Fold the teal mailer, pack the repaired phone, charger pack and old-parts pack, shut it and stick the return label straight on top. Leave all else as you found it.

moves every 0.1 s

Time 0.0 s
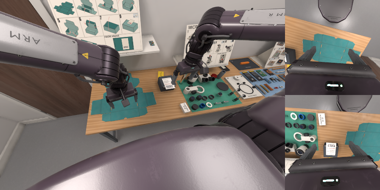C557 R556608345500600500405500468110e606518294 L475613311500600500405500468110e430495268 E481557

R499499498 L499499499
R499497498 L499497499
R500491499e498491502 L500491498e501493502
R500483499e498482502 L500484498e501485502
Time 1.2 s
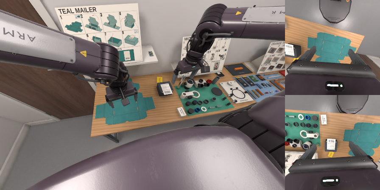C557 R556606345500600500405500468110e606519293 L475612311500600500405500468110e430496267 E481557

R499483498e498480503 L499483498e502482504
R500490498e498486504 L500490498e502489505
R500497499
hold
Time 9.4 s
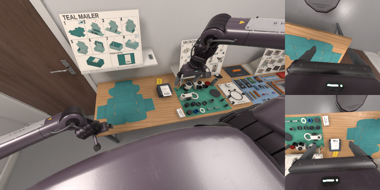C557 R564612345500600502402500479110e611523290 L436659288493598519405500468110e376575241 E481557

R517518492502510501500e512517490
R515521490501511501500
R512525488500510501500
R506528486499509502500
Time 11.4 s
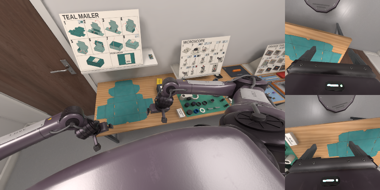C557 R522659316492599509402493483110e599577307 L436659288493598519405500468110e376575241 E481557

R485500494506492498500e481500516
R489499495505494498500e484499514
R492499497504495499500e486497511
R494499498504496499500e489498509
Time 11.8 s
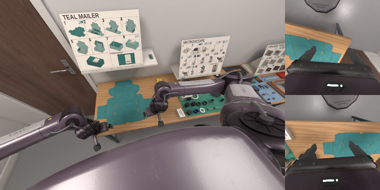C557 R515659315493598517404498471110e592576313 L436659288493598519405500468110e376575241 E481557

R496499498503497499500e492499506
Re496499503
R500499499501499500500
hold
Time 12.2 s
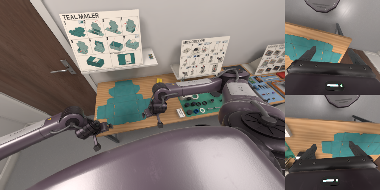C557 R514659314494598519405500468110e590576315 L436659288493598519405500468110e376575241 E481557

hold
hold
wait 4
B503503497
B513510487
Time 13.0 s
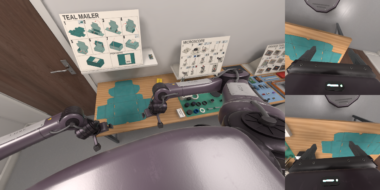C557 R514659314493598520405500468110e589576315 L436659288493598520405500468110e376575242 E481557

B525520475
B534527466
R494500502 B537530463
B534527466
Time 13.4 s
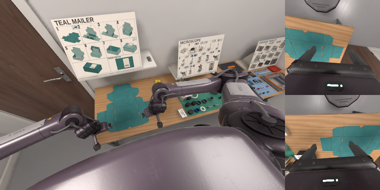C557 R514659315493598520405500468110e589576315 L435659288493598519405500468110e376575241 E481557

B524519475
B511508488
hold
hold
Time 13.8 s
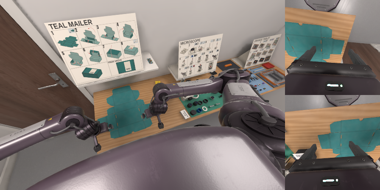C557 R516659313494598520405500468110e593576313 L437659287494598519405500468110e379575240 E481557

hold
hold
hold
hold
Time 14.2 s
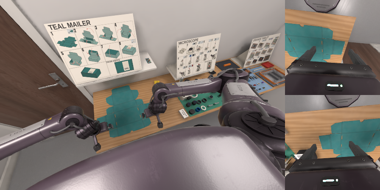C557 R514659314493598520405500468110e589576315 L436659288493598519405500468110e376575242 E481557

hold
hold
hold
E501500
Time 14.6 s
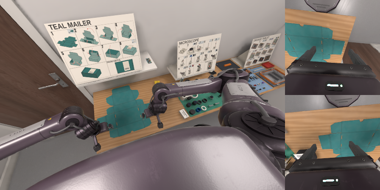C557 R514659314493598520405500468110e589576315 L436659288493598520405500468110e376575241 E481557

E514502
E538507
E562511
R500499499 E571513
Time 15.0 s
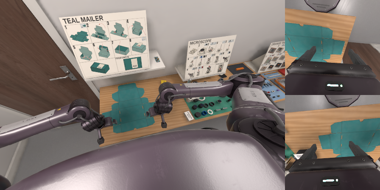C559 R524658312496598521402500481110e599576303 L443659296496598520402500480110e378575257 E489558

E556510
hold
hold
hold
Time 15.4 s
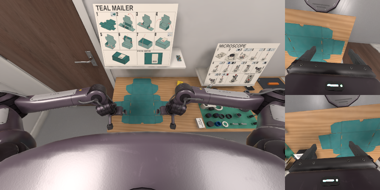C560 R538658306500598521400500499110e610575283 L456658306500598521400500499110e385574280 E499560

hold
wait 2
R500502499500500500460 L500502499500500500460
R500516499497500501460 L502515500497500499460
R499532500493500503460 L504532500494501497460
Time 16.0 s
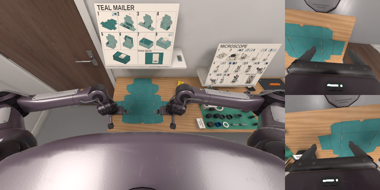C560 R539661306500598519400500500110e611576282 L457661306500598519400500500110e385575281 E500560

R499547500490500504500 L506547501491501496500
R499556500489500505500 L507555501489501495500
R500551500491500505460e491515500 L506550501490501495460e513517505
R500539500493500504460 L504539501493501496460e513513506
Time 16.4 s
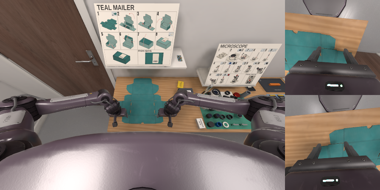C561 R538683306493600504400493500070e608583280 L459683307507600503400507501069e390583281 E500560

R498528499496500502468 L504528499496500498469
R497520498499500501500 L503519498
R498513499 L502513499
R500509499 L501509499
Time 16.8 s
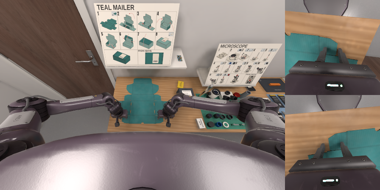C561 R538693306491600500400491501044e605587281 L461693307509600500400509501038e394587282 E500560

L500504499
hold
hold
R496501499 L503501499
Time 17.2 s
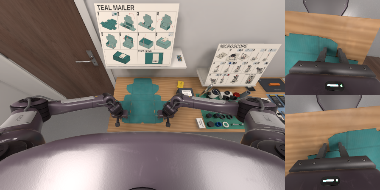C560 R538694307492600500400492501038e604587282 L461694308508600500400508501038e394588283 E500560

R493500499 L506500499
R492499499 L508499499
R493499499 L507499499
hold
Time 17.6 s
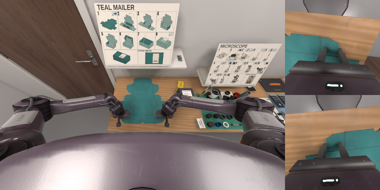C561 R536694307492600500400492501039e603588282 L462694307507600500400507500039e395588283 E500560

R497498499 L505498499
R496495499 L505494499
R495490499 L505490499
R494486500 L506487500
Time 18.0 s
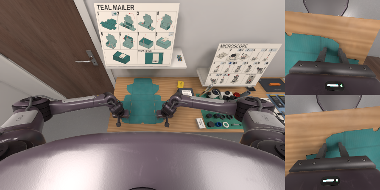C561 R536693306492600500400492501040e603588282 L462692307507600500400507500039e395588283 E500560

R492484500 L508484500
R489482500 L511482500
R485482500 L514481499
R481483500 L519482499
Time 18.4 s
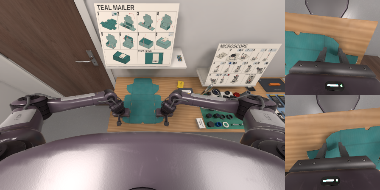C560 R533685307493600500400493501040e603586284 L465685307507600500400507500039e395587285 E500560

R476483500e489499511 L523484499e510498511
R472487500500500504500e488500511 L528488499500501496500
R470493500500500506500 L529493499500501494500
R470500500501500509500 L530500499500500490500
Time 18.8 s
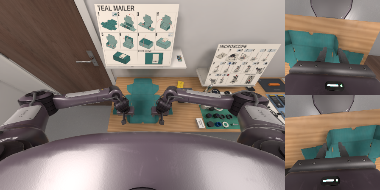C560 R523679307490599500401490501039e598587289 L475679308510599500401510501038e400587290 E500560

R472507500501499512500 L528506499500500488500
R477515499500499514500 L523515499500500487500
R485521500500500514500 L516521499500500486500
R492522500500500514500 L507523499499500486500
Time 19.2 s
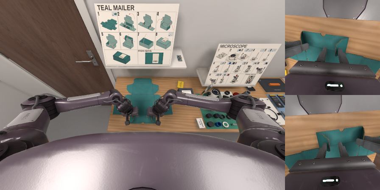C561 R513683307471596500404471501038e599590284 L486683307529596500404529501038e399590285 E500560

R495516499501500514500 L504516499500500486500
R500513498501501511500 L500512498501500489500
R503509498500500508500 L498509498501500492500
R503505499500500505500 L498505499
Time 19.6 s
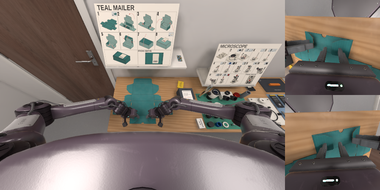C560 R512689307456590500410456500038e603592279 L487689307544590500410544501038e395592279 E500560

hold
R501501499 L499501500500499499500
hold
hold
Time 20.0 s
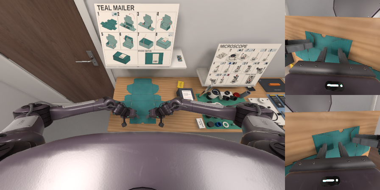C560 R512690307454589500411454501038e604592278 L486690307546589500411546500037e394592278 E500560

R506485499500500494500e502491508 L495485500500500506500e499491508
R513469501500500488500 L488469501500500512500e497484513
R523461509500500483500 L477461509500500517500e500479518
R534462518500500480500 L466462519500500520500
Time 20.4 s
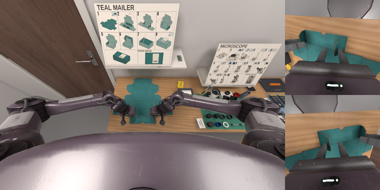C561 R516681307465594500406465501038e605586282 L482681307535594500406535500038e393586283 E500560

R533475537500500484500 L468475538500501516500
R526490554500500489500 L474491554500500510500
R523498562500500492500 L478498561500500507500
R521502561500500494500 L479502561500500506500e525492525
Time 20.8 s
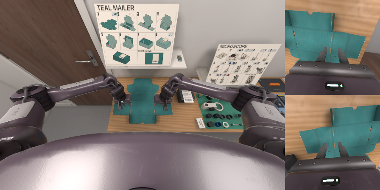C561 R531673330486599500401486501038e599581291 L468673330514599500401514501038e399581292 E500560

R519515554500500496500e472497522 L481515554500500505500e529497523
R517528545500500497500 L484528546501500504500e533505518
R513533533501500498500 L488534532e532510512
R507532520 L492532520
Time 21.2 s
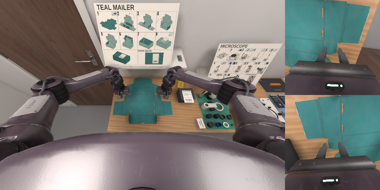C561 R537681348490600499400490501038e587581298 L462681349509600500400509501038e412582299 E500560

R502527508 L497527509
R500499500500500500500 L500499500500500500500
hold
hold
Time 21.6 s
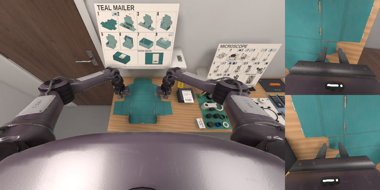C561 R538686352491600499400491501038e584583300 L461686352509600499400509501038e415583300 E500560

hold
hold
R501502498505501500500 L498502498505500500500
R502505498509501499500 L497505498509499500500
R501507497507501499500 L498507497506499500500
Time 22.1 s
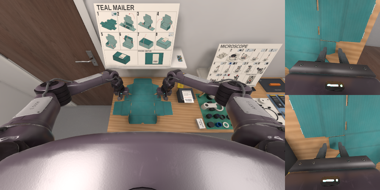C561 R538688351492599506400491501038e588583296 L460688352509599506400509501038e410584297 E500560

R499508497 L500509497
R499510499 L502511499501500500500
R498511500 L502511499
R499510499 L501509499
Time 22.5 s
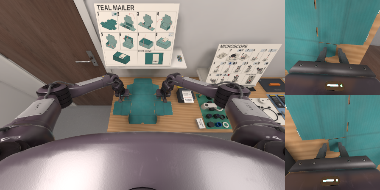C561 R538692351492599508400492501038e586586296 L461692352509599508400509501038e412586297 E500560

R500508498 L500507499
R500504498 L500504498
hold
hold
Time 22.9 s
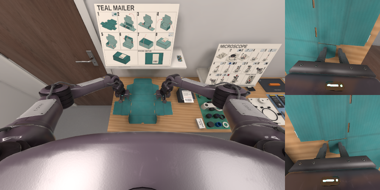C561 R538694352492599509400492501038e585587297 L461694352509599509400509501038e413587297 E500560

R497501498 L504501498
R494500498 L508500498
R493499498 L510500498
R493499498 L508500498
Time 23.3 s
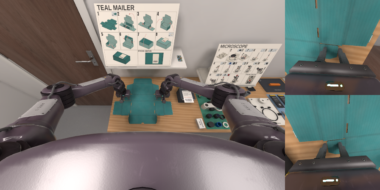C561 R537694351493599508400492501039e585587297 L462694352508599508400508501038e414587297 E500560

L505499498
R497498499 L505498498
R497495499 L505495498
R496490499 L505490498
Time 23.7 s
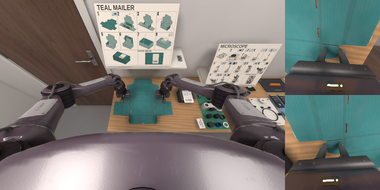C561 R536693351493599508400493501039e585587296 L463693352508599508400508501039e414587297 E500560

R494486499 L506486499
R492484499 L508484499
R489482499 L511482499
R485481499 L514481499
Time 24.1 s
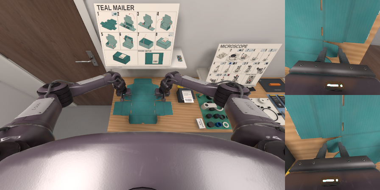C561 R535687351493599508400493501039e586585297 L464687352507599508400507501039e412585298 E500560

R481482499500499502500e493493507 L519482499e507493508
R477484499 L523484499
R473488499500500504500 L528488499500500496500
R470493500500500506500 L530493499500500494500
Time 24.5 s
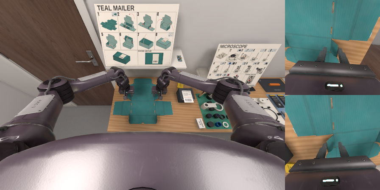C560 R527680352492599508400492501039e584582300 L472680352509599508400509501038e415582301 E500560

R470500500500500509500 L530500499500500491500
R472507500500500512500 L528507499500500488500
R477515500500500513500 L522515499500500487500
R484521500500500514500 L516522499499500487500
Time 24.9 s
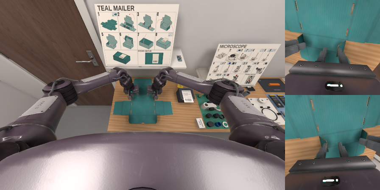C560 R514680352476597508403476500038e581585300 L485680353524597509403524501038e417585301 E500560

R493524500500501514500 L507524499499500486500
R496516499501500514500 L506516499501500486500
R500512497501500511500 L500512497501500489500
R503508497501500508500 L497508497501500492500
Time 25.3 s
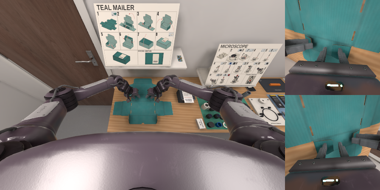C561 R512688351460591508409459501038e584591293 L487688351540591508408540501038e415591294 E500560

R502505498 L497504498500500496500
R501502499500500501500 L499502499
R500501500
hold
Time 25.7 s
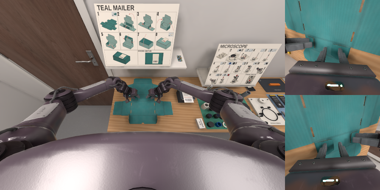C561 R513690351455589508411455500038e585592293 L487690352545589508411545501038e414592294 E500560

R501498500 L499499499
R504486500501500495500e504490505 L496490499501500503500
R509472499502500490500e509482508 L492479499501499507500e492486506
R516463495503495485500 L486469499502499512500
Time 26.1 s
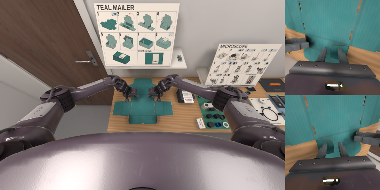C561 R514686351459591509409459500038e587588294 L485687351542590508409542501038e411589294 E500560

R520463489504487481505 L480465495503499515500
R510474485505475483500 L479471484506499515500
R497488481504465488510 L482480472508499514500
R489496479503461491500 L488490464510499511500
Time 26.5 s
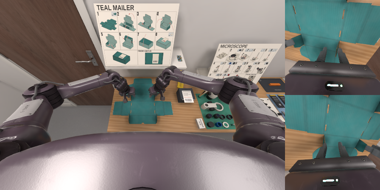C561 R519673345481598507408485465038e588579299 L476673345519597517402519501038e403582294 E500560

R486498480502460493514e480489515 L494496460510499507497
R486499480501460493500 L497498458510499506497
R486499481502461493518 L498499458510499506500e490503489
R487501480502461493500 L498499458511499506500e493504491
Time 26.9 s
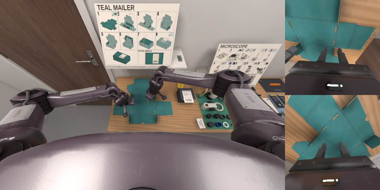C561 R513672337490599501444495417051e580575305 L474672327509594533400509502035e396584287 E500560

R487505481502461494509 L497499458511499506500e495506491
R488518480501465494500 L497504459509499505500e498507492
R491530481501471495500 L499510462507499504500e502504498
R495535486501483497500 L500515471504499503500e506501506
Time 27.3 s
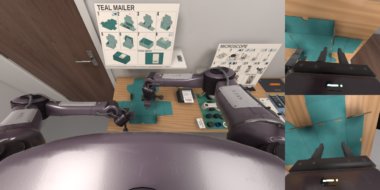C561 R508680329499600500494500400060e570575308 L473674310501589546400501501035e395586285 E500560

R499533493 L500518481502500501500e508497510
R501527497 L500519491e509496511
R501520499 L500517498
R500515499500500501500 L501512499
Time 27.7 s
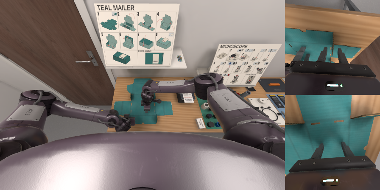C561 R507693327500600500499500400060e565581306 L473682305500588547400500501035e399585289 E500560

R501512498 L500508499
R500508498
hold
hold
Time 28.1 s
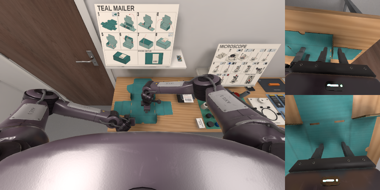C560 R507694329500600500499500400060e564583307 L473684305501588547400500501035e400585291 E500560

L500500500
L500500499500500500465
hold
hold
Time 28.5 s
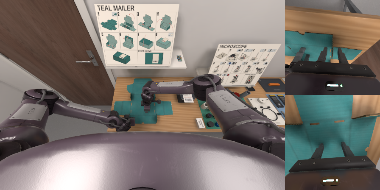C560 R507694328500600500499500400060e564582307 L473684305501588547400500501031e400585291 E500560

hold
hold
hold
L499499501
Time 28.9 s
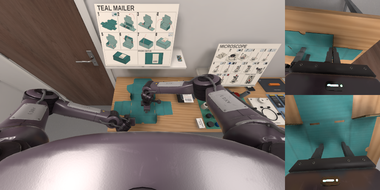C560 R507694328500600500499500400060e564582307 L473684305501588547400501501002e400585291 E500560

L500498502498500501500
L501496504496499501500
L502495507494499500500
L501494510493500500500
